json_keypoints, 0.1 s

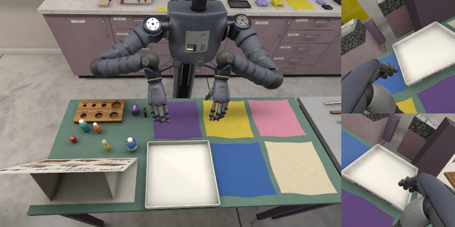R 479 -192 183, 3 19 -98, 100 0 3, 96, tips 15 -12 123, 21 106 124, 4 106 125, -13 107 122, -28 104 102. L 480 9 182, 3 -19 -98, -100 0 -3, 96, tips 15 12 123, 21 -106 124, 4 -106 125, -13 -107 122, -28 -104 102. Base. Camera 972 -230 826, -59 8 -80, 9 100 3
{"right": {"points": [475.5, -214.8, 300.3, 421.5, -191.8, 180.6, 537.4, -192.0, 184.4], "thumb": [15.0, -12.1, 123.0], "index": [21.1, 105.7, 124.2], "middle": [4.0, 106.4, 125.3], "ring": [-12.5, 106.8, 121.6], "little": [-28.2, 104.4, 102.2]}, "left": {"points": [476.5, 31.8, 299.7, 422.1, 9.3, 180.1, 538.0, 9.3, 183.6], "thumb": [15.0, 12.0, 123.1], "index": [21.1, -105.7, 124.2], "middle": [4.0, -106.2, 125.3], "ring": [-12.5, -106.9, 121.5], "little": [-28.1, -104.4, 102.2]}, "base": [0.0, 0.0, 0.000]}

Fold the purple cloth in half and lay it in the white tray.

{"right": {"points": [475.9, -214.5, 300.1, 421.8, -191.7, 180.5, 537.7, -191.9, 184.2], "thumb": [14.9, -12.0, 123.1], "index": [21.1, 105.6, 124.3], "middle": [3.9, 106.3, 125.3], "ring": [-12.6, 106.7, 121.6], "little": [-28.2, 104.3, 102.2]}, "left": {"points": [476.8, 32.7, 299.4, 422.4, 10.1, 179.8, 538.3, 10.1, 183.3]}, "base": [1.0, 0.0, -0.024]}
